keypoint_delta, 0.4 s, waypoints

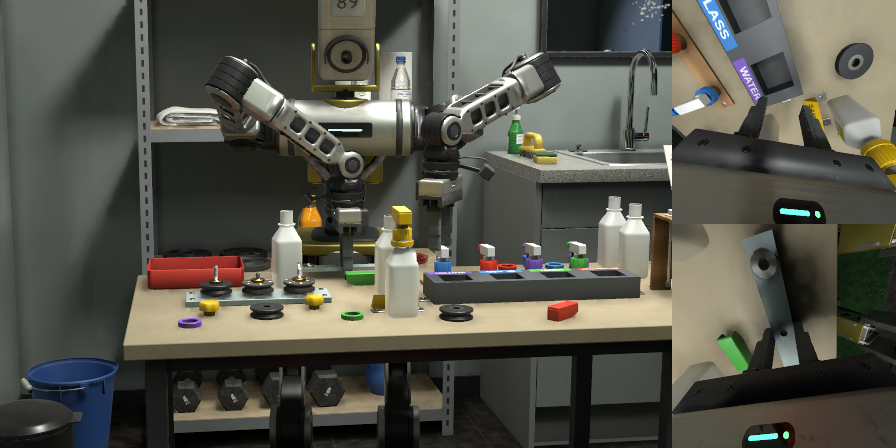R 21 436 2204, 0 100 0, -13 0 99, 28. L 194 351 1984, 0 100 0, -43 1 -90, 45. Base. Camera 464, 0 16 99, 100 0 0

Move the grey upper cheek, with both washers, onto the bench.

R500515500502499482498499518 L500500500 B500500500
